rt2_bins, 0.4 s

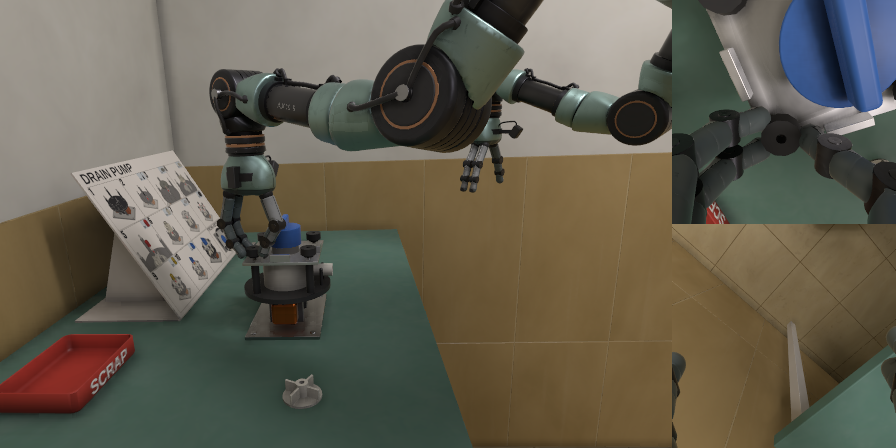R 494 -285 174, 0 0 -100, 0 100 0, 126, tips 0 -75 146, 12 74 147, -12 74 147. L 560 324 143, 0 0 -100, -93 -36 0, 17, tips 0 17 145, 12 -17 146, -12 -16 146. Base. Camera -32 699 349, 71 -66 -24, -69 -72 -3

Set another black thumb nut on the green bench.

0 128 128 128 128 128 128 0 128 128 128 128 128 128 128 128 128 128 129 136 128 127 224 253 128 125 126 128 131 127 128 131 127 128 128 128
